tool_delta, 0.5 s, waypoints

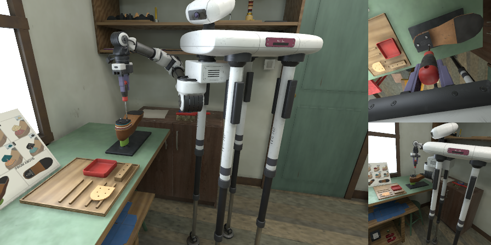R -286 197 1001, 2 100 0, 26 -1 97, 31. Base. Camera 521, 1 35 94, 100 -2 0

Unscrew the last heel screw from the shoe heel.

R503504502498500358490 B500500500
